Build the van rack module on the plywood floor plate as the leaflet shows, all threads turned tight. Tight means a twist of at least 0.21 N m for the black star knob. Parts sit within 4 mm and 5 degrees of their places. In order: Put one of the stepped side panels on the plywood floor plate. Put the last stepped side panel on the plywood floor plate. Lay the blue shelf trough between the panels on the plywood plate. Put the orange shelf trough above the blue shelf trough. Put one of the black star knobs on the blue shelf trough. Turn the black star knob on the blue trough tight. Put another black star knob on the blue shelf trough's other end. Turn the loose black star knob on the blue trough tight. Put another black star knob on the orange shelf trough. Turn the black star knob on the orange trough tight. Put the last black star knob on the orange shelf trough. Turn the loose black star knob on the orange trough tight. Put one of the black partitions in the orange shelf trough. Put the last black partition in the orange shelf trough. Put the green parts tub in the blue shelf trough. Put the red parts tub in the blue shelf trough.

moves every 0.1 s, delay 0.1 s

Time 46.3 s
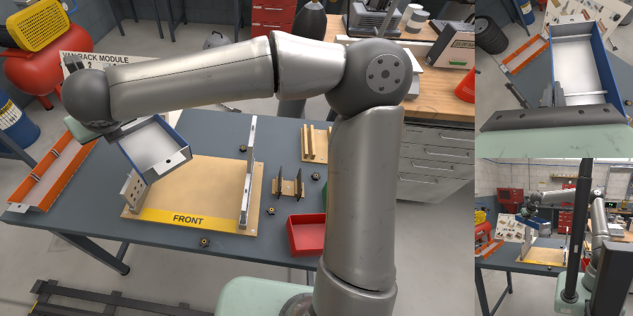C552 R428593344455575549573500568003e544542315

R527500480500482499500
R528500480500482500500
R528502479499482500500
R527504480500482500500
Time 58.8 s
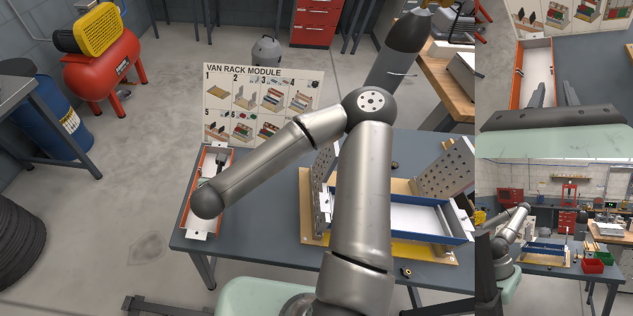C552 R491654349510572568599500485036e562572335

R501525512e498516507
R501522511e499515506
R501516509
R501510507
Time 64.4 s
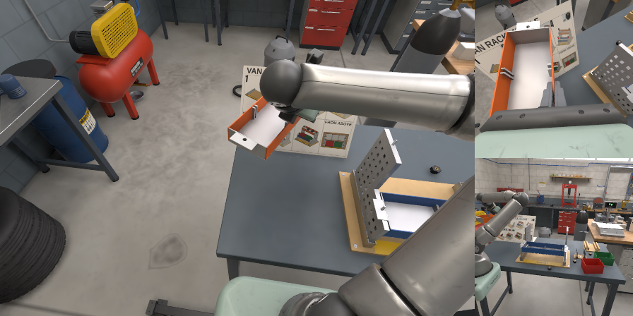C552 R546598369542573554579500438003e601552294

R554491497500516500500e505486467
R555495493501516500500e507492470
R556497491501516500500e512500475
R555497488501516501500e512503478
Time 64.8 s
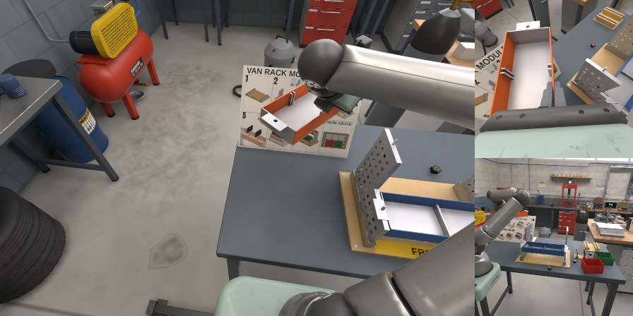C552 R571594367554573542562500421003e605548281

R554497485501516501500e509501476
R553497482500516500500e499490470
R553497480500516500500e497489470
R551496477501516500500e502496474
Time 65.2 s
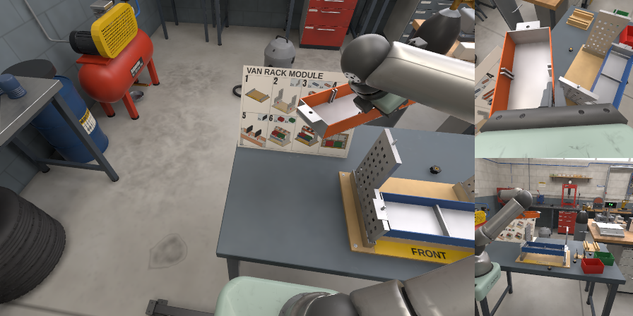C552 R595593361562573527540500409003e608547269

R550498474501516500500e506501476
R549499473500515500500e507503477
R547499471500515500500e506504477
R547500468501515500500e503501475
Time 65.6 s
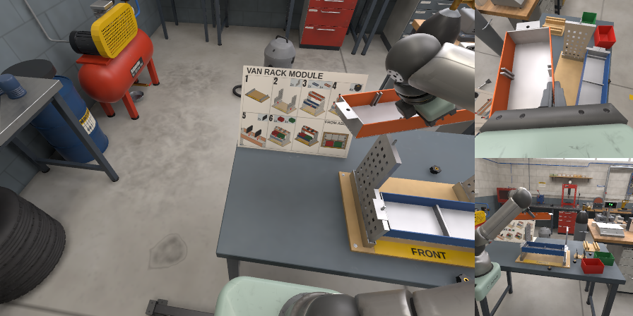C552 R617592350567573511517500402003e610547258

R545500466501515499500e492491474
R542501466500514499500e491491476
R534507471500511500500
R528513477501509500500
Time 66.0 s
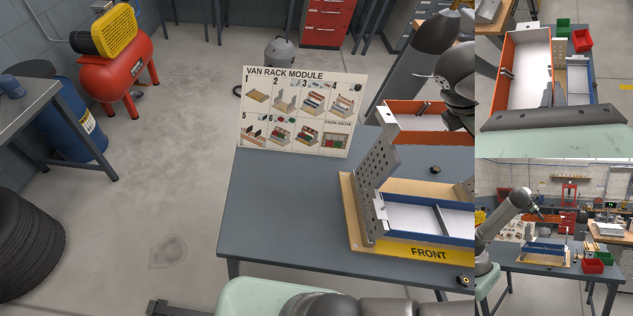C552 R637593335568573496495499400003e609545248

R517515486501506500500
R506514494
R501508498
R500503499
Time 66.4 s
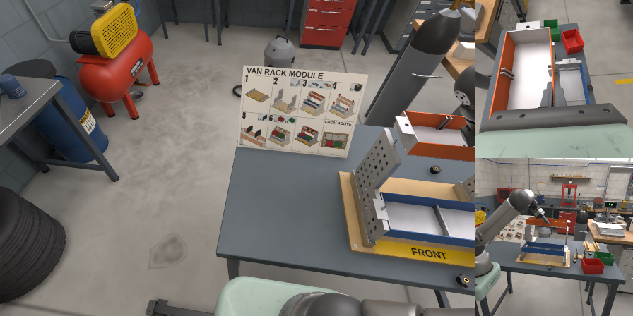C552 R645599328567573490485499401003e610547244

hold
hold
hold
R500499500501500499500
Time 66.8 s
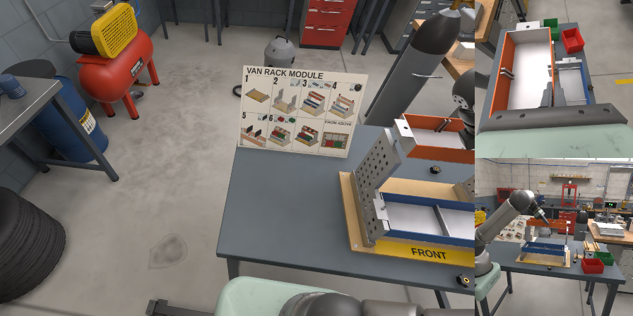C552 R645600328567573490486499401003e610547244

hold
hold
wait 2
R500501500
R500503500
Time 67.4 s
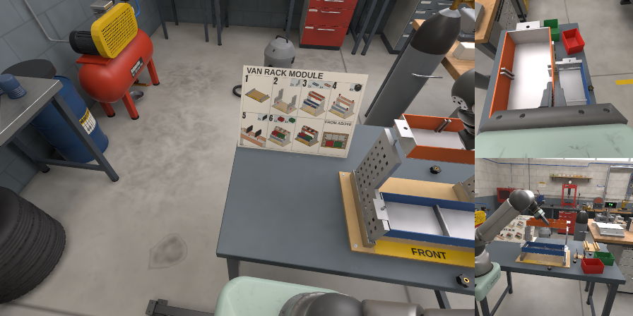C552 R646601328568573490486500401003e610547244

R499507500e504505501
R499511500
R500513500
R500513500
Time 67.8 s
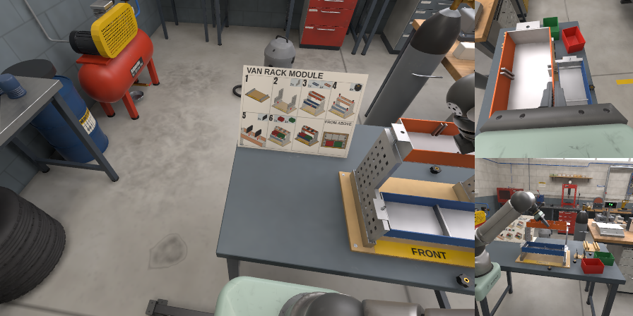C552 R646605327568573490485500401003e611549244

R500514500
R499514501
R499513500e506506503
R499511500e506506502
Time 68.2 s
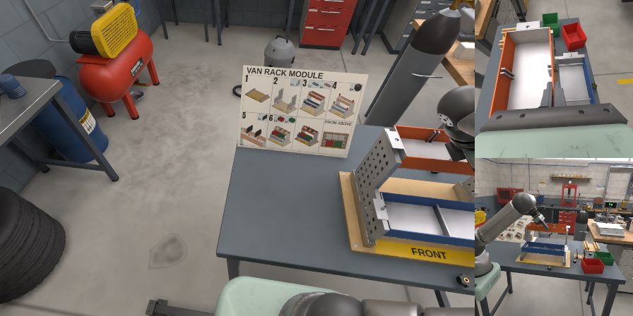C552 R646611328568573490485500401003e613550245

R500508500e503504501
R500505500
hold
hold
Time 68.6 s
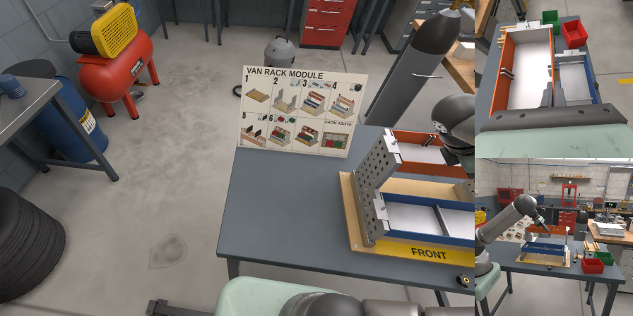C552 R646614328568572490486500401003e615552246

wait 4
R500500500
hold
hold
R501500500500501500527
hold
R500501500
hold
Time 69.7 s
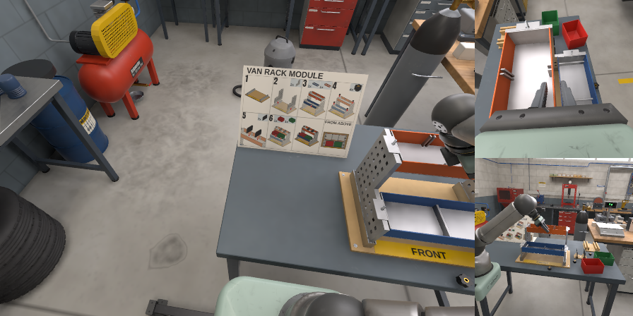C552 R646615328568572490485500401030e615552246

R498496500
R495490500
R492481501
R488473501500500501500e491490498
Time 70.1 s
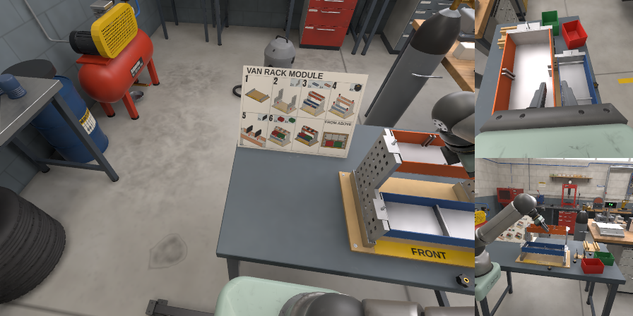C552 R645613328568572490485500401030e614551246

R491470500499499502516e493492495
R501474497498497504500
R515485493498496508500
R529496488497494513500
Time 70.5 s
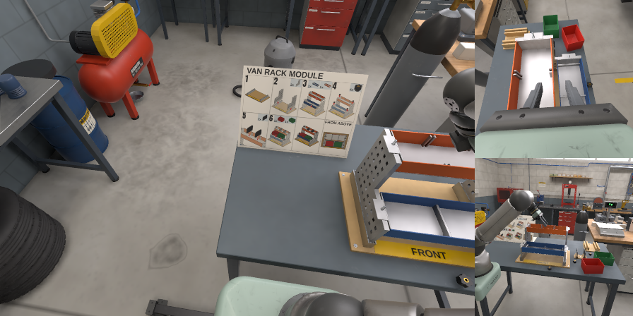C552 R642601327566574490487498401046e611548244

R539503485496492515500e516522482
R544506484497491515500e518526485
R545507484497491516500e517526489
R545506483497490516500e516525495
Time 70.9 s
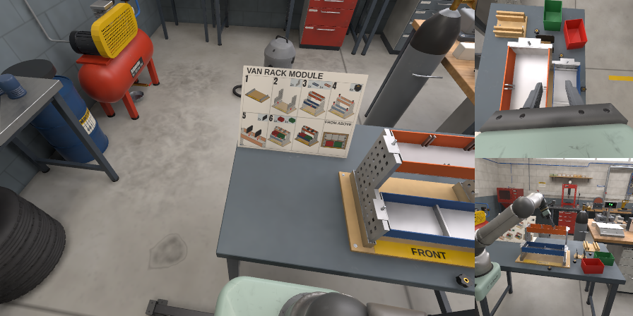C552 R658601321549587493499492400046e616556236

R545507484498490515500e515524500
R545507484499490515500e515523506
R543510484499490514500e515523511
R539518485500490513500e515524514
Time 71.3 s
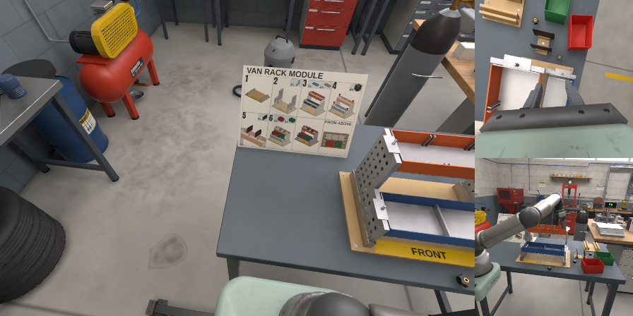C552 R677604314528596496516491402046e623567237

R533527487500492511500e513525513
R526537490500494509500e512526510
R520545493500495506500e511528504
R516550495500496505500e509528501
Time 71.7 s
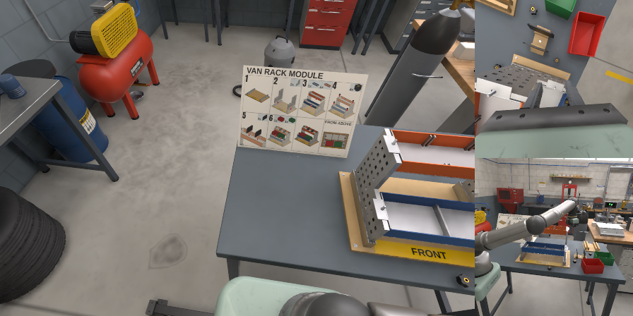C552 R692615308510600498529496404046e629578242

R513552495500497504500e509527501
R512552496501497503500e508529499
R510551496501498503500e507529500
R507549497500498502500e505528499
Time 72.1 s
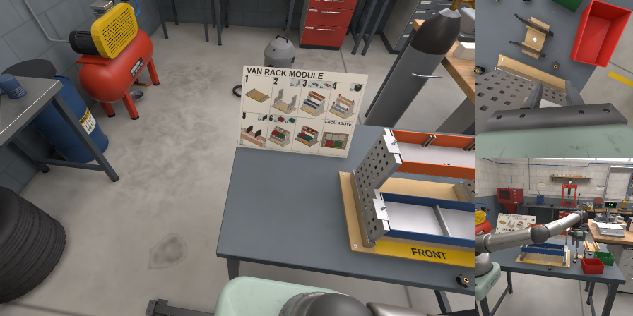C552 R698638306503600500535499406046e633591242

R505542499500499501500
R504530499500499501500
R503517499
R501507500
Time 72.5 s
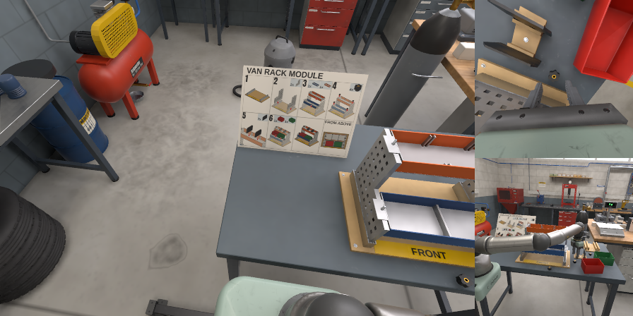C552 R701656305500600500537500407046e635600243

R500502500
hold
hold
hold
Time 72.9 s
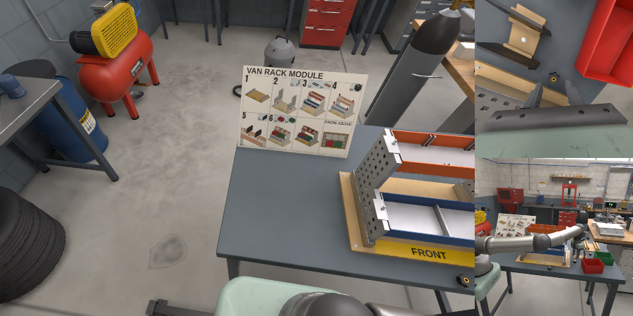C552 R701658305500600500537500407046e635601243

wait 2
R499508500
R499516500
R500522500
R500524500
R499520500e500513497
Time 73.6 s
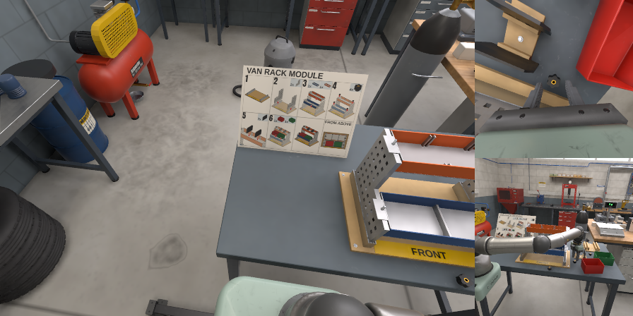C552 R701664305500600500537499407046e636604242

R500513500
R500507500
hold
hold
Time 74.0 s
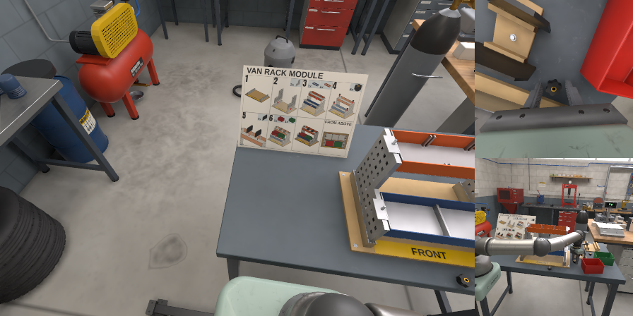C552 R701671305500600500537500407046e636608242

R500499500500500500460
R500499500500500500460
R500500500500500500469
hold
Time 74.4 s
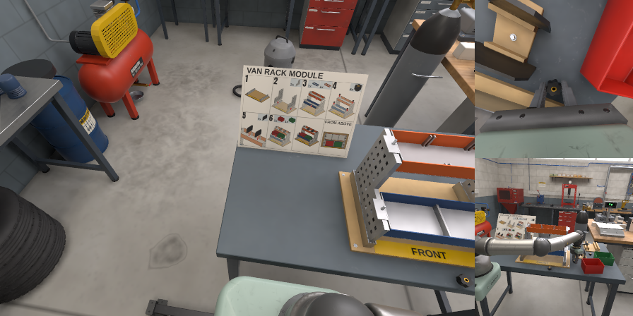C552 R701670305500600500537500407029e636608242

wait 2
R500494500
R500487500
R499476500
R497467500
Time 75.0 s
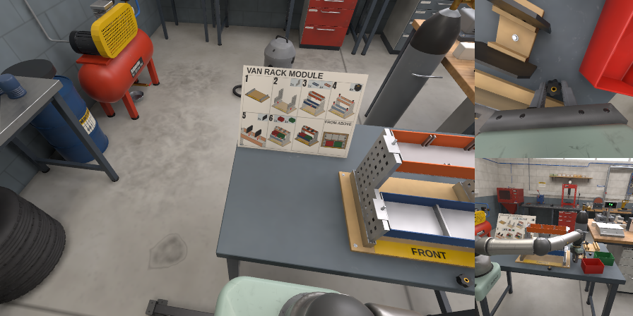C552 R701668305500600500537500407029e636606242

R494458500500499500500e497481496
R493453499500498500500e497480497
R492452499500497501500e495476498
R489452500500497501500e495475499
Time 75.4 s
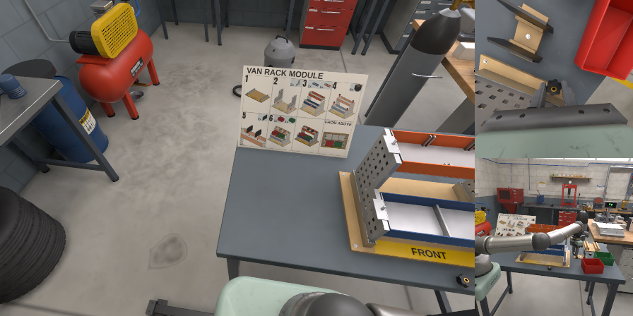C552 R699650305501600500538500408029e635597241

R482455500500496500500e494476493
R475463500500494500500e493479487
R470474499500492500500e494485483
R469486499500492501500
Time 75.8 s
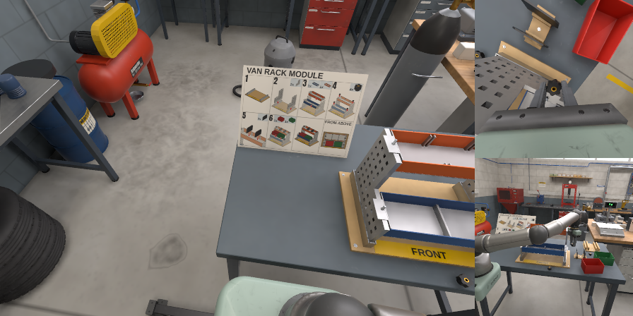C552 R691631305501600500545500410029e632587238

R476496499500494501500
R485502500500496501500
R493504500
R498503500
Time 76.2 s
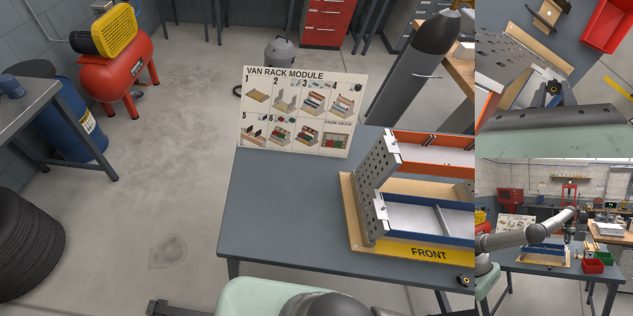C552 R681628304500600500553500415029e630584231

hold
hold
hold
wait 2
R500502500
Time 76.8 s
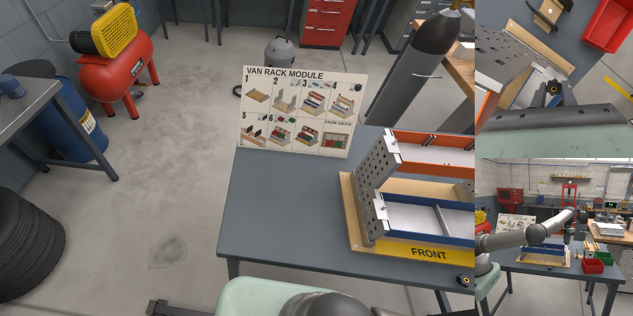C552 R680629304500600500553500415029e630584231

R499505500
R499509500
R500512500
R500513500
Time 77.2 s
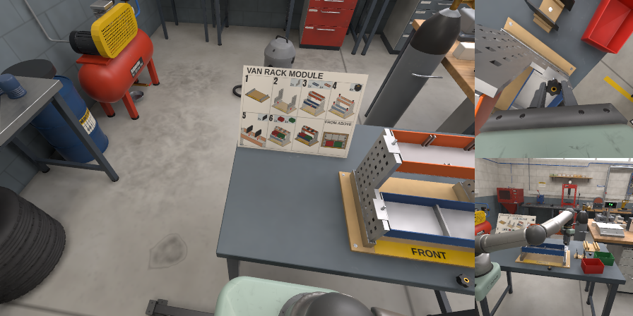C552 R680632305500600500553500415029e630585230

R500513500e501509496
R500510500
R500507500
hold
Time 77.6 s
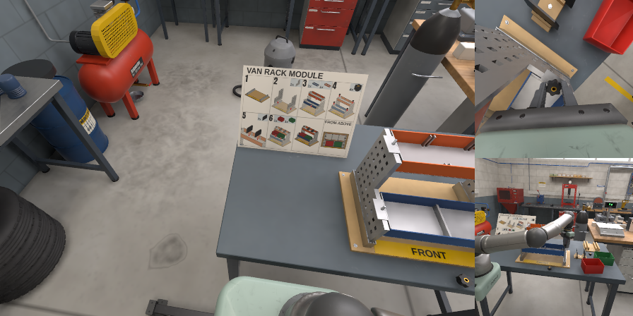C552 R680636304500600500553500415029e631588230

hold
hold
R500503500500523500500
R500503500500546500500e499496500
R500503500500554500500
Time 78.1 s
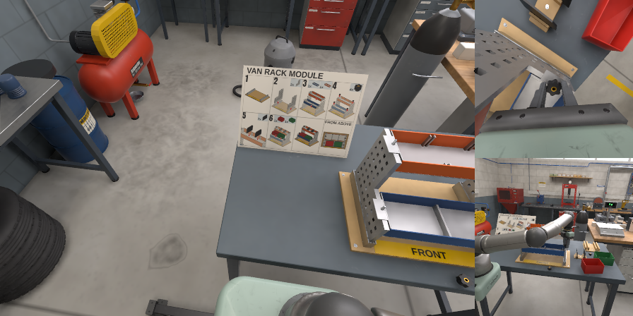C552 R680636305500600500541500409029e631587230

R500503500500555500500e498493500
R500503500500556500500
R500503500500556500500e498492501
R500503500500556500500
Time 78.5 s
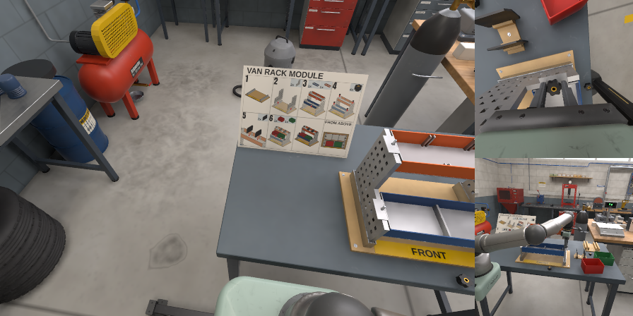C552 R680637305500600500461500408029e630584230

R500503500500556500500e497492500
R500503500500555500500
R500503500500555500500e497491502
R500503500500556500500
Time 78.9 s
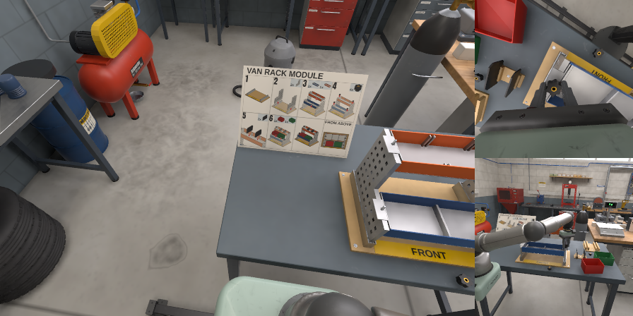C552 R680637305500600500406500467029e628580231

R500503500500556500500e496489502
R500503500500556500500
R500503500500556500500e496489503
R500503500500556500500
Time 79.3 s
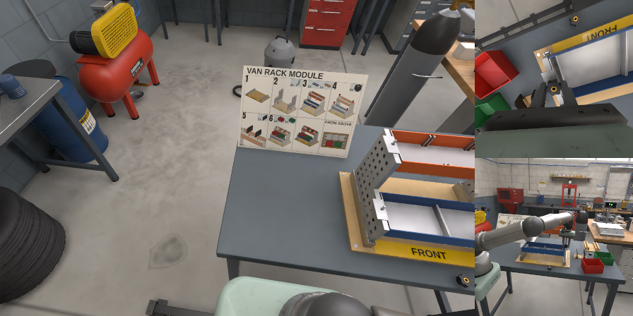C552 R680637305500600500412500548029e626574232

R500503500500555500500e495489504
R500503500500555500500
R500503500500556500500e495488506
R500503500500556500500
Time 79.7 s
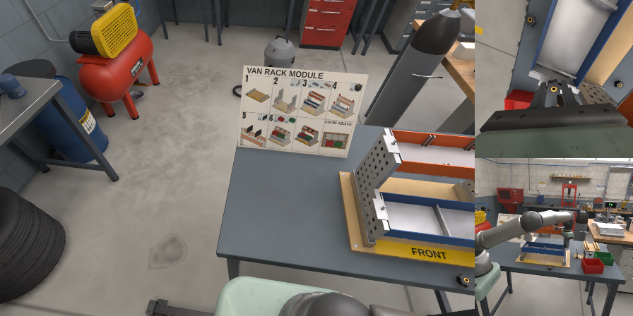C552 R680636305500600500477500597029e624569234

R500503500500556500500e494488507
R499503500500556500500
R500503500500555500500e494488508
R500503500500555500500
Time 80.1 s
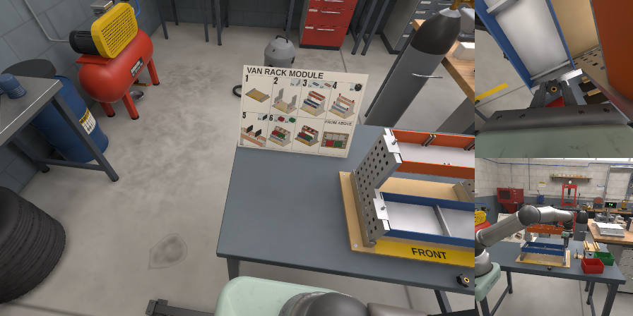C552 R680636305500600500557499582029e621563237

R500503500500556501500e494489510
R499503500500556500500
R499503500500552500500e495490510
R500503500500532500500
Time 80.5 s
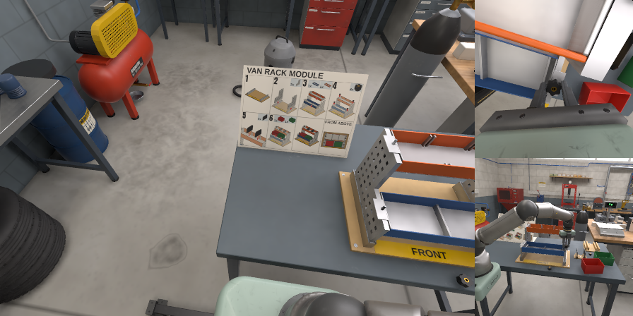C552 R680636305500600500599500513029e618557242

R500503500500511500500
hold
hold
hold
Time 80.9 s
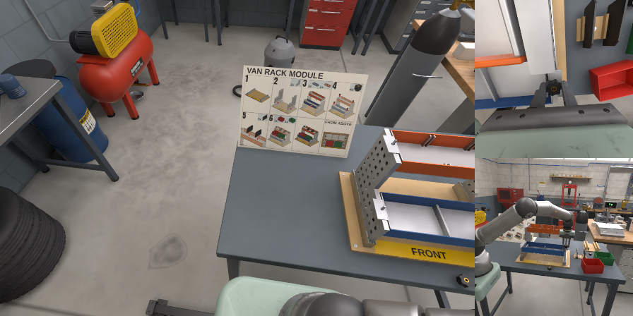C552 R680637304500600500599500484029e617556243

R500503500500500500511
hold
hold
hold
R500499501500488500500
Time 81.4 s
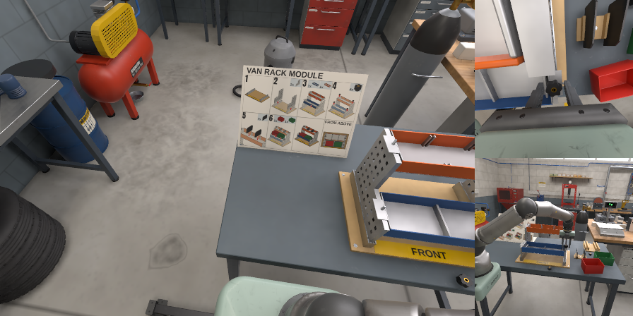C552 R680637304500600500599500484040e617556243

R500499501500466500500e505508493
R500500500500450500500
R500501499500446500500e508513489
R500500500500445500500
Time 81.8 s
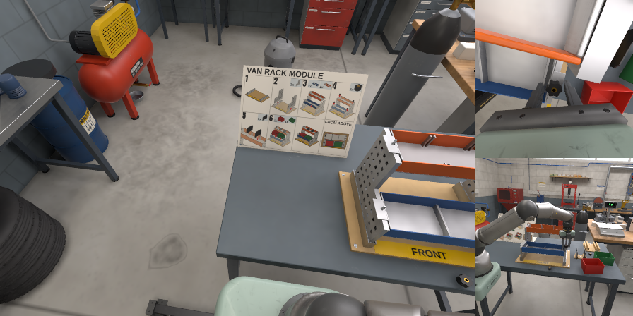C552 R680637305500600500596500529040e619559240

R500500500500445500500e507514491
R500500500499445500500
R500500500499445500500e507514492
R499500500500445500500
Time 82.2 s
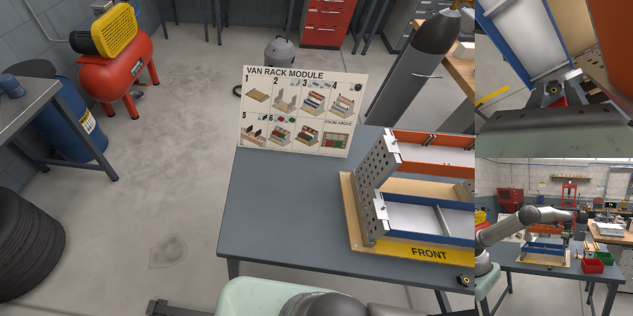C552 R680637305500600500543500590040e622564236

R500501499500446501500e507515493
R500500500500446500500
R500501501500445500500e506514495
R500500500500445500500
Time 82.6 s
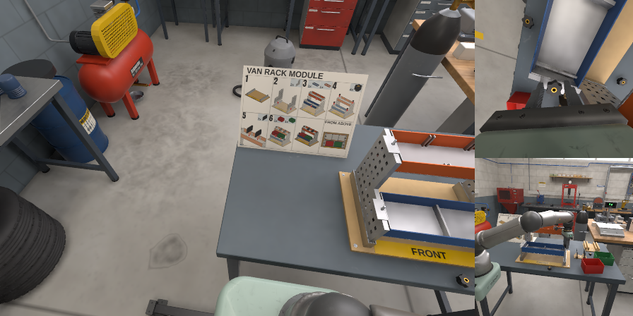C552 R680637304500600500462500593040e624570233

R501501500500445500500e505514496
R500500500500445500500
R500500500500445500500e505513497
R500500500500445500500
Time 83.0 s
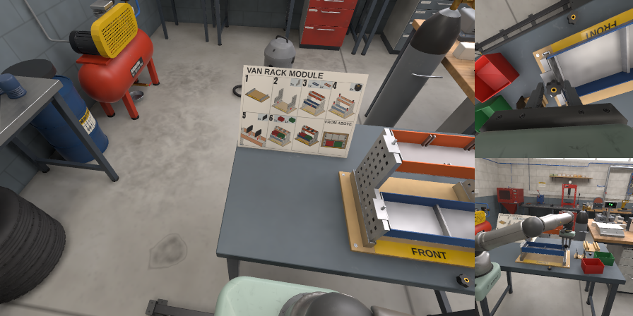C552 R680637305500600500406500534040e627576231

R500501500500446500500e504512497
R500500500500446499500
R500500500500445499500e503511497
R500500500500445500500
